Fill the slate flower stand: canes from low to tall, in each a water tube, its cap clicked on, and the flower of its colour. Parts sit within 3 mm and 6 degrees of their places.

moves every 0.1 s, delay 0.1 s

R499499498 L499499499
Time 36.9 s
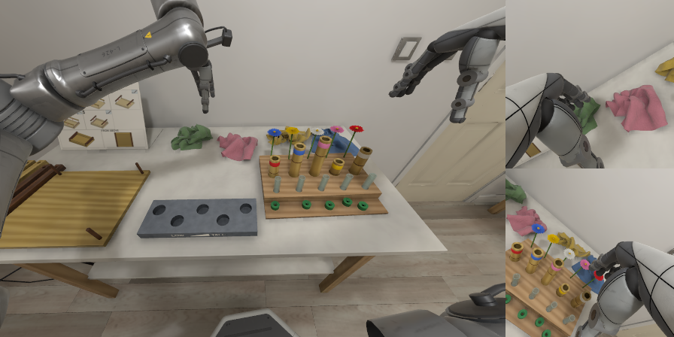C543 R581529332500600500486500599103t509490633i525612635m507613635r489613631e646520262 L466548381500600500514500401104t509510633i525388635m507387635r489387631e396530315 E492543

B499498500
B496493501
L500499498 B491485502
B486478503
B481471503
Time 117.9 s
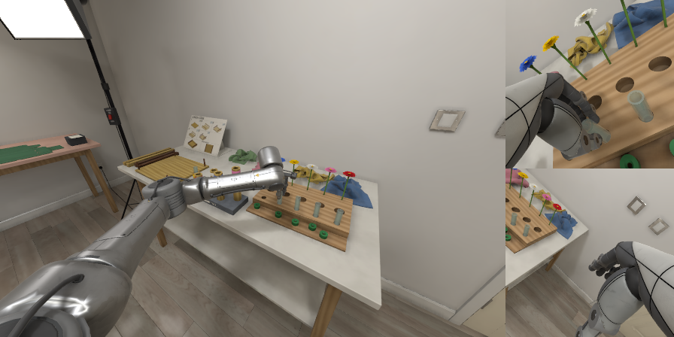C527 R620536277500600500535500594103t509490633i525612635m507613635r489613631e644526185 L529607403500600500456500410014t516466634i525436635m506436635r489453560e435573350 E521527

L499492500t500483495
L499485499t500483494i499509497e501490502
L498474499t500482494e501483503
L495464500t500482494m500509496
L488455503500499500500t500483494
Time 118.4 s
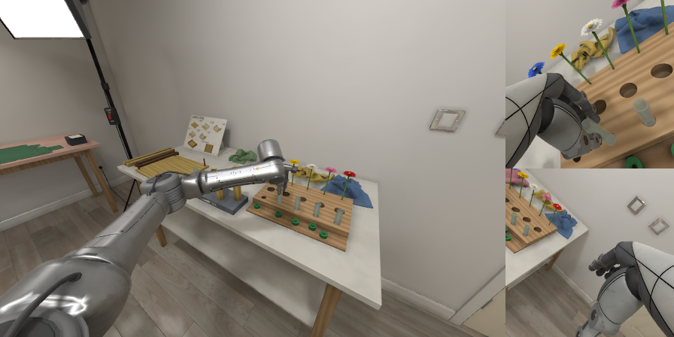C527 R620535277500600500535500594103t509490633i525612635m507613635r489613631e644526185 L529599403500600500456500410013t516466634i526436635m506436635r489453560e435569351 E521527

L480451506500497500500t499483494
L472452508500496500500t499483494
L467455508500496500500t499482494
L463457509500496500500t499482494
L460461510500495500500t499483494
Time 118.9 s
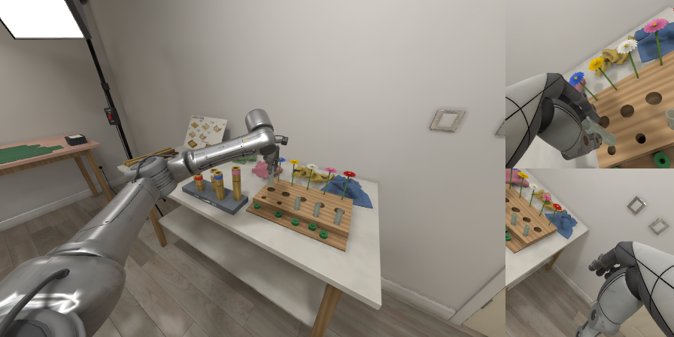C527 R620535277500600500535500594103t509490633i525612635m507613635r489613631e644526185 L515573407501600500461500408013t516466634i526437635m507436635r489453560e427554351 E521527

L458463511500495500500t499483494e479477494
L456466512500495501500t499483495
L454468512500494501500t499483495
L453471512500494500500t499483495i498508497
L452475513500494500500t499482494
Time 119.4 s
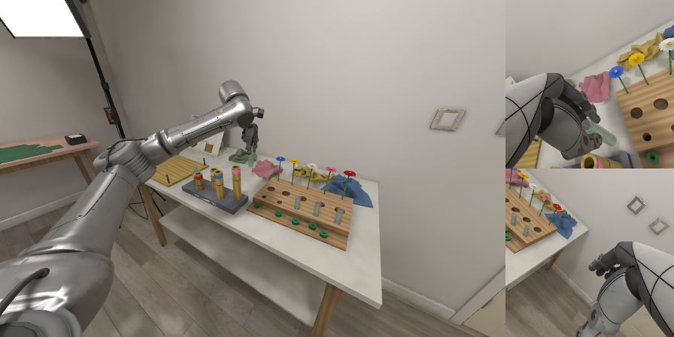C527 R621534277500600500535500594103t509490633i525612635m507613635r489613631e644525185 L495557413500600500470500405013t516466634i526437635m507436635r489453560e418545348 E521527

L450477514500494500500t499482494
L449480514500495500500t499482494
L448482514500495500500t499482494
L447487514500494500500t499482494e481491490
L447491515500494501500t499482494
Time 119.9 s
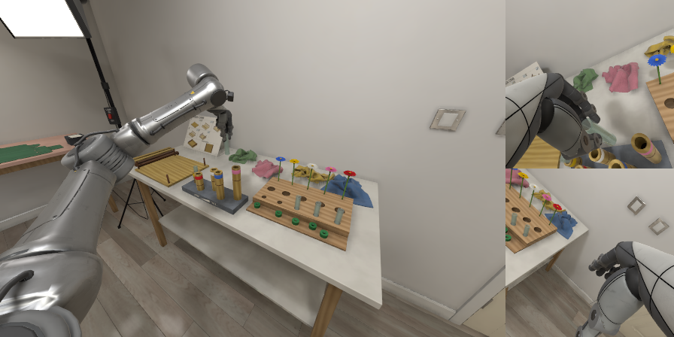C527 R621535277500600500535500594103t509490633i525612635m507613635r489613631e644526185 L469547420501600500479500402013t516466634i526437635m507436635r489453560e407540343 E521527

L447497515500495501500t498482494
L447504515500495500500t498482494
L449512515501494500500t498482494
L453521515501495500500t498482494
L461532513500495501500t498482494
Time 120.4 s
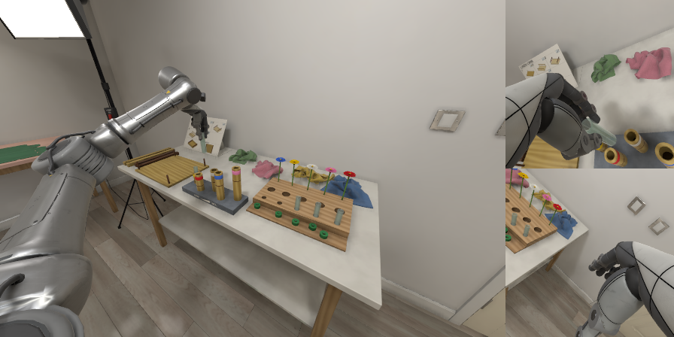C527 R621535277500600500535500594103t509490633i525612635m507613635r489613631e644526185 L442550429501600500489500401013t516466634i526437635m507436635r489453560e398539337 E521527

L470540511500495501500t498482494
L482544508t498482494e488517493
L493543505501498500500t498482494e491517495
L499533501t498482494e496514499
L501521499t498482494e497510498
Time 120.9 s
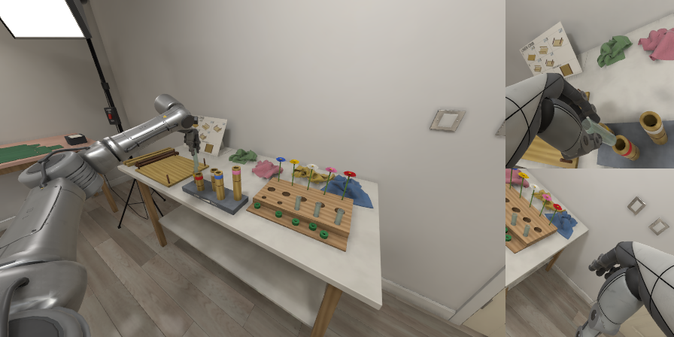C527 R621535277500600500535500594103t509490633i525612635m507613635r489613631e644526185 L431570434500600500495500400013t516466634i526437635m507436635r489453560e391547334 E521527

L501508498t498482494
Lt498482494
L500498499t498482494
Lt498482494
Lt497482494
Lt497482494
